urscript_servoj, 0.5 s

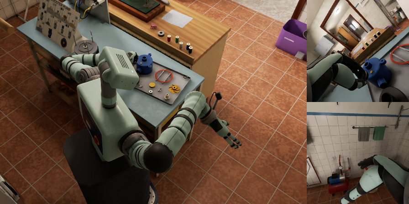R joints 24 147 7 130 -118 105 -50, 369 -392 480, 68 -20 -71, -26 -96 2, 81, tips 13 -10 103, 18 89 104, 3 90 105. L joints -17 67 12 139 43 -90 96, 374 443 168, 27 17 -95, -81 -49 -32, 15, tips 12 -24 104, 20 -54 106, 5 -51 105. Torso joints 270. Base. Camera -208 -745 1438, 32 53 -79, 86 -51 1
servoj([0.4116, 2.5585, 0.1182, 2.2619, -2.0681, 1.8291, -0.8767]) # right
rq_move(0) # right
set_thumb([0.013, -0.010, 0.103]) # right
set_index([0.018, 0.089, 0.104]) # right
set_middle([0.003, 0.090, 0.105]) # right
servoj([-0.3037, 1.1636, 0.2046, 2.4200, 0.7485, -1.5664, 1.6764]) # left
rq_move(206) # left
set_thumb([0.012, -0.024, 0.104]) # left
set_index([0.020, -0.054, 0.106]) # left
set_middle([0.005, -0.051, 0.105]) # left
set_torso([0.270])
set_base([0.000, 0.000, 0.0000])

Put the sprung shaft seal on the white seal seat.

servoj([0.4099, 2.5585, 0.1189, 2.2622, -2.0686, 1.8288, -0.8753]) # right
servoj([-0.6682, 1.0850, 0.7016, 2.4569, 0.8989, -1.5802, 1.5986]) # left
rq_move(254) # left
set_thumb([0.013, -0.036, 0.101]) # left
set_index([0.019, -0.048, 0.104]) # left
set_middle([0.005, -0.047, 0.104]) # left
set_base([0.000, 0.000, -0.0002])
